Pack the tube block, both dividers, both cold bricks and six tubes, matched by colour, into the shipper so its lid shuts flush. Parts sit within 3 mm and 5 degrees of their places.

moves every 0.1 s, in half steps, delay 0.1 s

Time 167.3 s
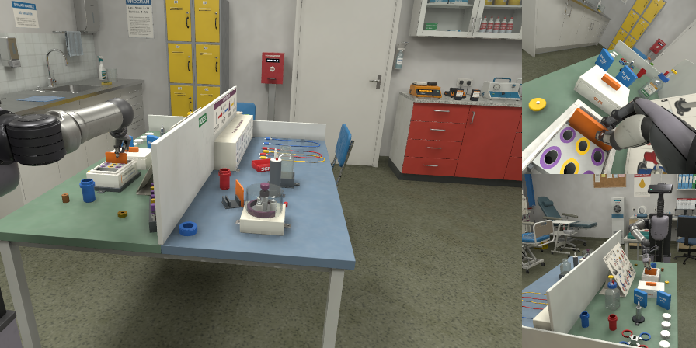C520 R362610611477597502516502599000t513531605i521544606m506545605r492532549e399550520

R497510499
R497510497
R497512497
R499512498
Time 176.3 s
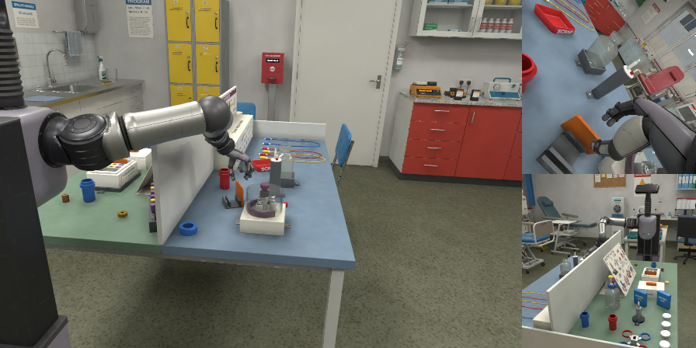C520 R487611558500600500594500533032t512517605i520562606m506562605r492534555e472540479

hold
R497514499t500505500i500495500m500496500
R497530497500502500500t500506500i500494500m500495500
R497540497i500494500
R497536499t500505500i500494500m500495500
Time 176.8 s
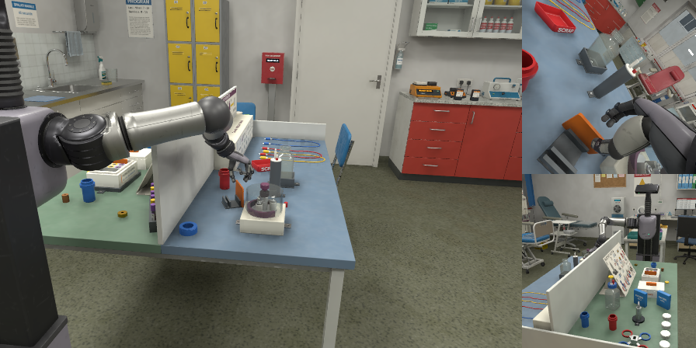C520 R487613558500600500595500533026t512520605i520558606m506559605r492534555e472541480

R497524499t500504500i500494500m500495500
R497510499t500504500i500494500m500495500
Rt500504500i500494500m500495500
Rt500505500i500494500m500495500
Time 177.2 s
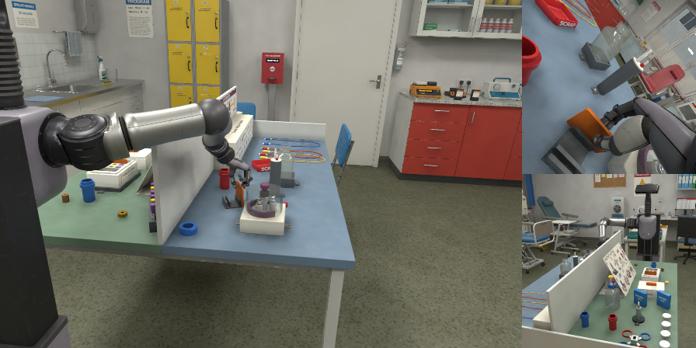C520 R487618558500600500595500532015t513525605i520551606m506553605r492534555e472542482

Rt500505500i500493500m500495500
Rt500505500i500493499m500495500
Rt500505500i500495499m500495500
Rt500500499i500497499m500495500
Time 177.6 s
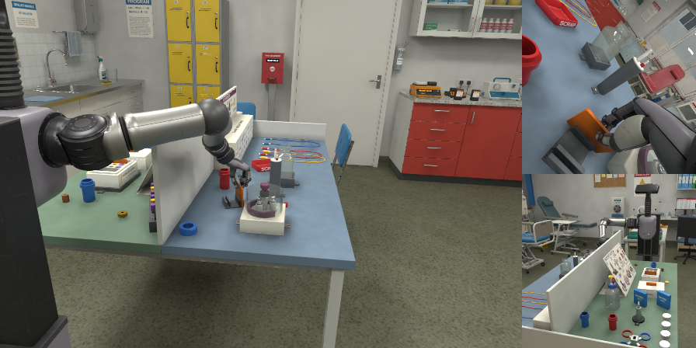C520 R487618558500600500595500532004t513530605i520545606m506547605r492534555e472542482

Rt500504499i499496499m500499500
Rt501510497i498494498m499498498r500500499
Rt501516495i497492497m499497497r500500497
Rt502517494i497491497m499495497
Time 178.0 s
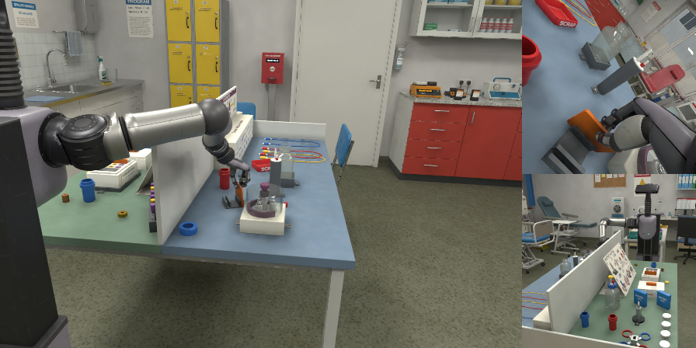C520 R487618558500600500595500532002t513530605i520544606m505545605r492534555e472542482

Ri497490496m500494497
Rr500499498
Ri498492497r500499498
Ri499492497
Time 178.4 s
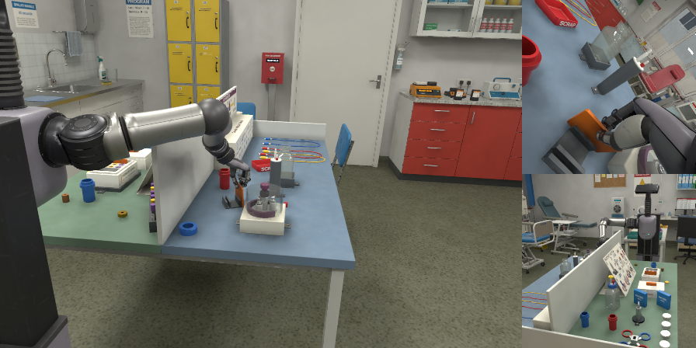C520 R487618558500600500595500532000t512532605i519544606m506545605r492533551e472542482

Rr500499498
hold
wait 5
R497480499
R497458499
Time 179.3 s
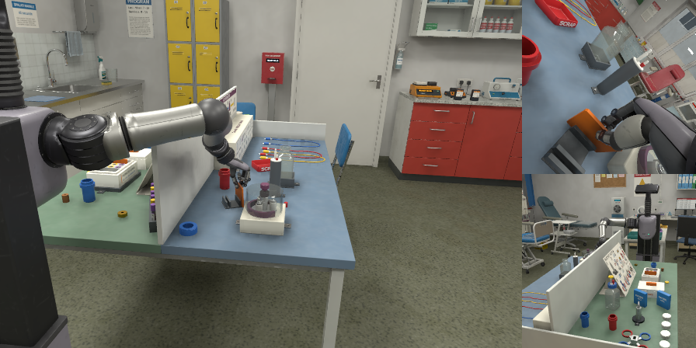C520 R487618558500600500595500532000t513532605i521544606m506545605r492532550e472542481

R497428499e508484479
R496408499e509482474
R494388500
R492378500
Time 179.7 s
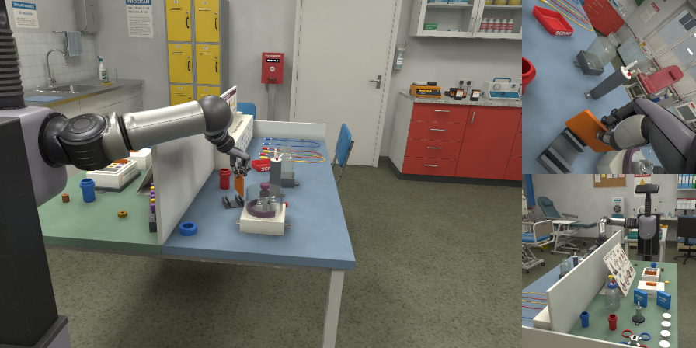C520 R486604558500600500595500532000t513532605i521544606m506545605r492532550e473538477

R488374502
R484378503
R480386502
R476390505e490470501
